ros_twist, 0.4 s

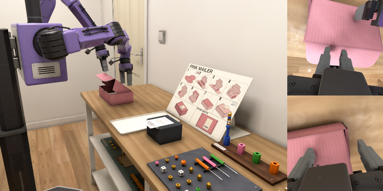R 538 67 125, -1 -8 -100, -7 -99 8, 94. L 452 187 200, 15 -13 -98, -11 -99 11, 23. Base. Camera -116 -1159 474, 51 80 -30, 84 -54 0

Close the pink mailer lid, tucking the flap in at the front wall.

right_twist: {linear: {x: 0.000, y: 0.000, z: 0.000}, angular: {x: 0.00, y: 0.00, z: 0.00}}
right_gripper: {position: 0.094}
left_twist: {linear: {x: -0.123, y: -0.082, z: -0.068}, angular: {x: -0.28, y: -0.32, z: -0.08}}
left_gripper: {position: 0.000}
cmd_vel: {linear: {x: 0.000, y: 0.000}, angular: {z: 0.000}}
